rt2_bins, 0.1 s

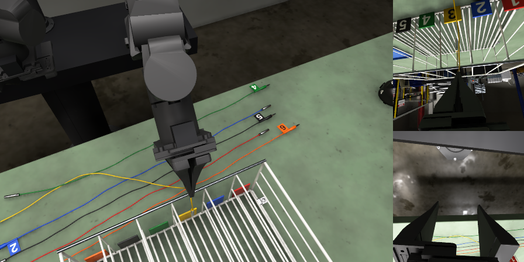R 268 1 108, 4 6 -100, 1 100 6, 75. L 664 217 157, 78 -4 -62, 5 100 0, 0. Camera 836 151 607, -50 22 -84, 37 93 2

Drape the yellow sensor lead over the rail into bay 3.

0 128 128 128 128 128 128 0 127 128 127 128 130 128 153
